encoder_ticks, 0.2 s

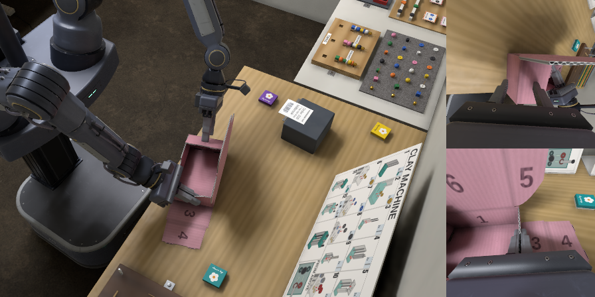R joints -13 68 -7 99 1 -34 -17, 607 -30 809, 74 28 -62, 35 -94 -1, 2. L joints 16 49 8 97 20 27 -9, 532 141 854, 20 -54 -82, 29 -77 57, 53. Torso joints 542. Base. Camera 979 -473 1896, -31 47 -83, 84 54 0
1896,2819,1968,3177,2056,1659,1858,2,2229,2601,2142,3149,2270,2356,1943,53,542,0,0,2048

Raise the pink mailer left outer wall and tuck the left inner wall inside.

1895,2821,1967,3177,2055,1659,1857,0,2181,2612,2120,3158,2267,2289,1971,53,541,0,0,2048
